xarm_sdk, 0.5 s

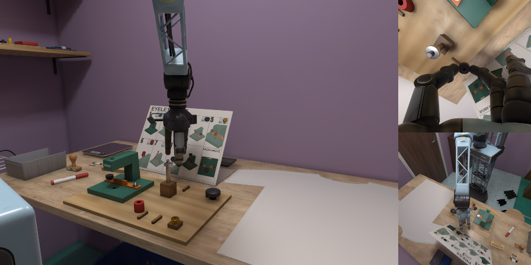R 769 408 121, 0 0 -100, 63 78 0, 22, tips 0 -25 176, 30 98 176, 0 21 178, -30 98 175. Base. Camera 140 -244 405, 73 65 -21, 66 -75 0
arm.set_servo_cartesian([769.3, 407.9, 120.9, 180.0, -0.3, 141.3])
arm.set_gripper_position(121)
arm.move_thumb(0.0, -24.5, 175.7)
arm.move_index(30.3, 98.1, 175.5)
arm.move_middle(0.0, 20.5, 178.0)
arm.move_ring(-30.3, 98.1, 175.4)
base.move(0.0, 0.0, 0.0)

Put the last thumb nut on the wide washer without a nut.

arm.set_servo_cartesian([686.5, 468.1, 139.2, 180.1, -0.1, 107.0])
arm.set_gripper_position(38)
arm.move_thumb(0.0, -15.9, 172.5)
arm.move_index(30.3, 97.9, 175.6)
arm.move_middle(0.0, 5.0, 172.4)
arm.move_ring(-30.3, 98.0, 175.5)
